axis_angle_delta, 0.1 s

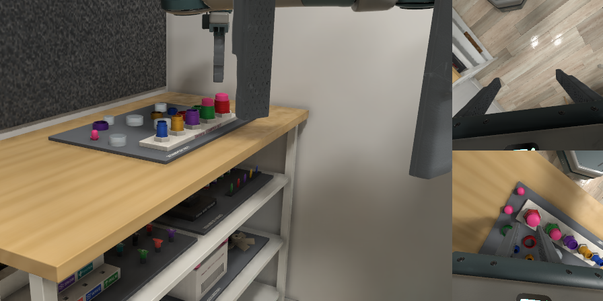R 133 -755 123, 0 1 -100, 64 77 1, 39. L 716 114 266, 0 0 -100, 0 100 0, 128. Base. Camera 951 310 341, -60 -74 -30, -79 62 3

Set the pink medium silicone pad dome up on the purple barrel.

right position: -4.8 -3.2 -2.2; rotation: -0.05 -0.02 1.00 13.2
left position: 0.0 0.0 0.0; rotation: -0.80 -0.57 0.20 0.1
base: 0.0 0.0 0.0
